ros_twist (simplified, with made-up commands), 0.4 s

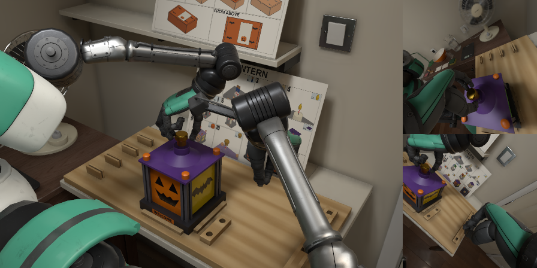R 412 -252 1115, 0 1 -100, 98 20 0, 0, tips 15 40 123, 23 48 125, 6 49 124, -10 42 61, -21 40 54. L 504 7 1068, 0 0 -100, 39 -92 0, 36, tips 15 -21 124, 24 -72 125, 6 -72 125, -10 -40 66, -21 -39 59. Base. Camera -119 -508 1556, 69 51 -52, 59 -81 0

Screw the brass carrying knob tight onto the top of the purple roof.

right_twist: {linear: {x: 0.000, y: 0.000, z: 0.000}, angular: {x: 0.00, y: 0.00, z: 0.00}}
right_gripper: {position: 0.000}
right_thumb: {thumb_x: 0.000, thumb_y: 0.000, thumb_z: 0.000}
right_index: {index_x: 0.000, index_y: 0.000, index_z: 0.000}
right_middle: {middle_x: 0.000, middle_y: 0.000, middle_z: 0.000}
right_ring: {ring_x: 0.000, ring_y: 0.000, ring_z: 0.000}
right_little: {little_x: 0.000, little_y: 0.000, little_z: 0.000}
left_twist: {linear: {x: 0.001, y: 0.000, z: 0.000}, angular: {x: 0.00, y: 0.00, z: 0.00}}
left_gripper: {position: 0.034}
left_thumb: {thumb_x: 0.000, thumb_y: -0.004, thumb_z: 0.000}
left_index: {index_x: -0.003, index_y: 0.002, index_z: -0.001}
left_middle: {middle_x: 0.000, middle_y: 0.004, middle_z: 0.000}
left_ring: {ring_x: 0.000, ring_y: 0.000, ring_z: 0.000}
left_little: {little_x: 0.000, little_y: 0.000, little_z: 0.000}
cmd_vel: {linear: {x: 0.000, y: 0.000}, angular: {z: 0.000}}
